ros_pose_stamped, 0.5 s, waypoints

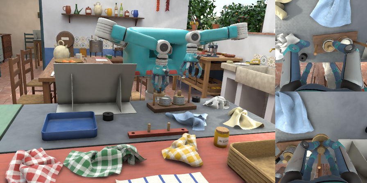R 415 -147 151, 0 0 -100, -76 -65 0, 16, tips 0 -14 123, 14 0 123, 0 16 123, -16 0 123. L 335 74 199, 10 -3 -99, 65 -76 9, 79, tips 0 47 123, 46 0 123, 0 -46 123, -47 0 124. Base. Camera 1489 -644 452, -91 32 -26, 32 95 4
right_pose: {position: {x: 0.4147, y: -0.1467, z: 0.1509}, orientation: {x: -0.907, y: 0.421, z: 0.002, w: 0.000}}
right_gripper: {position: 0.0163}
right_thumb: {thumb_x: 0.0000, thumb_y: -0.0141, thumb_z: 0.1229}
right_index: {index_x: 0.0141, index_y: 0.0000, index_z: 0.1233}
right_middle: {middle_x: 0.0000, middle_y: 0.0156, middle_z: 0.1230}
right_ring: {ring_x: -0.0156, ring_y: 0.0000, ring_z: 0.1229}
left_pose: {position: {x: 0.3347, y: 0.0743, z: 0.1987}, orientation: {x: 0.937, y: 0.346, z: 0.043, w: 0.032}}
left_gripper: {position: 0.0794}
left_thumb: {thumb_x: 0.0000, thumb_y: 0.0466, thumb_z: 0.1233}
left_index: {index_x: 0.0463, index_y: 0.0000, index_z: 0.1232}
left_middle: {middle_x: 0.0000, middle_y: -0.0461, middle_z: 0.1228}
left_ring: {ring_x: -0.0467, ring_y: 0.0000, ring_z: 0.1235}
base: {forward: 0.0000, left: 0.0000, turn_left: 0.000}

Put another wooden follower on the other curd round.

right_pose: {position: {x: 0.3668, y: -0.0760, z: 0.1727}, orientation: {x: -0.907, y: 0.421, z: 0.000, w: -0.004}}
right_gripper: {position: 0.0014}
right_thumb: {thumb_x: 0.0000, thumb_y: -0.0031, thumb_z: 0.1170}
right_index: {index_x: -0.0034, index_y: 0.0000, index_z: 0.1138}
right_middle: {middle_x: 0.0000, middle_y: -0.0003, middle_z: 0.1144}
right_ring: {ring_x: 0.0004, ring_y: 0.0000, ring_z: 0.1141}
left_pose: {position: {x: 0.3693, y: 0.1483, z: 0.1977}, orientation: {x: 0.937, y: 0.346, z: 0.044, w: 0.030}}
left_thumb: {thumb_x: 0.0000, thumb_y: 0.0463, thumb_z: 0.1233}
left_index: {index_x: 0.0465, index_y: 0.0000, index_z: 0.1231}
left_middle: {middle_x: 0.0000, middle_y: -0.0465, middle_z: 0.1229}
left_ring: {ring_x: -0.0471, ring_y: 0.0000, ring_z: 0.1235}
base: {forward: 0.0003, left: 0.0000, turn_left: 0.000}
